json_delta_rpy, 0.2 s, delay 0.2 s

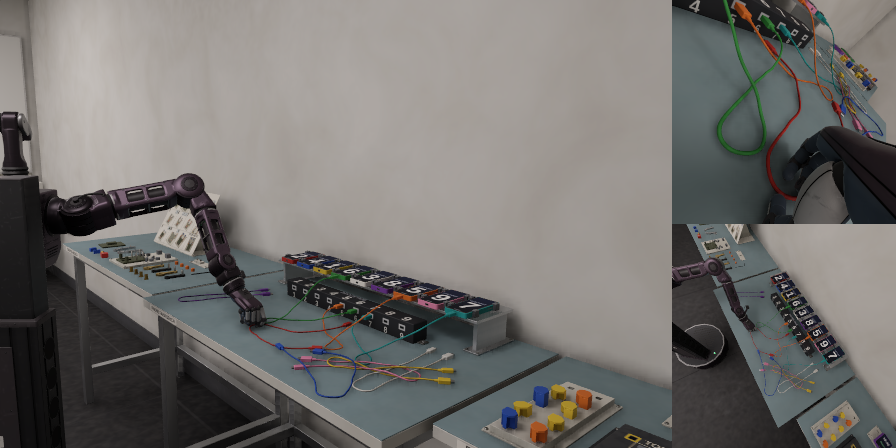R 29 -647 -2, 0 0 -100, -53 -85 0, 8, tips 15 25 90, 15 54 91, 5 36 62, -8 34 55, -18 33 50. Base. Camera -1536 -825 569, 99 -4 -17, -4 -100 1

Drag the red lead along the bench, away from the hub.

{"arm": {"grip": 0.02, "index": {"index_x": -0.8, "index_y": -1.6, "index_z": 0.1}}}
